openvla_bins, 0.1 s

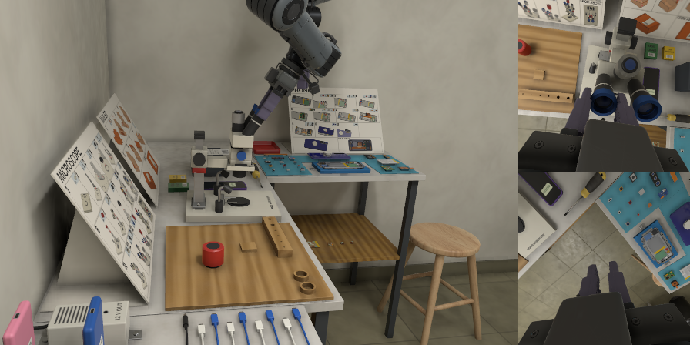R 145 -289 1507, -5 95 31, 34 -28 90, 17. L 9 -161 1230, -56 81 19, -12 -30 94, 36. Base. Camera 515, 5 -95 -31

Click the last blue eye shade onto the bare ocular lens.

128 128 128 128 128 128 47 128 128 128 128 128 128 138 128 128 128
